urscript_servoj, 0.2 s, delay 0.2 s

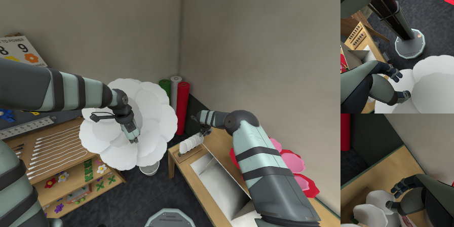R joints 101 1 20 62 40 -22 37, 600 -206 157, -16 24 -96, 51 -81 -29, 17, tips 13 25 105, 20 55 105, 5 53 106, -8 34 55. L joints 161 0 3 117 -7 -46 -129, 421 194 397, 39 32 -86, 62 60 51, 31, tips 13 -18 104, 20 -61 106, 5 -61 105, -8 -34 55. Torso joints 840. Base. Camera 137 2 826, 71 2 -71, 3 -100 0
servoj([1.7673, 0.0158, 0.3451, 1.0791, 0.7043, -0.3844, 0.6490]) # right
rq_move(202) # right
set_thumb([0.013, 0.025, 0.105]) # right
set_index([0.020, 0.055, 0.105]) # right
set_middle([0.005, 0.053, 0.106]) # right
set_ring([-0.008, 0.034, 0.055]) # right
servoj([2.8111, -0.0015, 0.0587, 2.0490, -0.1252, -0.8084, -2.2530]) # left
rq_move(158) # left
set_thumb([0.013, -0.018, 0.104]) # left
set_index([0.020, -0.061, 0.106]) # left
set_middle([0.005, -0.061, 0.105]) # left
set_ring([-0.008, -0.034, 0.055]) # left
set_torso([0.840])
set_base([0.000, 0.000, 0.0000])

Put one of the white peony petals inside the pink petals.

servoj([1.7338, 0.0046, 0.3455, 1.0621, 0.6990, -0.3681, 0.6628]) # right
rq_move(246) # right
set_thumb([0.012, 0.032, 0.105]) # right
set_index([0.020, 0.049, 0.105]) # right
set_middle([0.005, 0.044, 0.106]) # right
rq_move(156) # left
set_middle([0.005, -0.061, 0.106]) # left
set_base([0.000, 0.000, 0.0001])
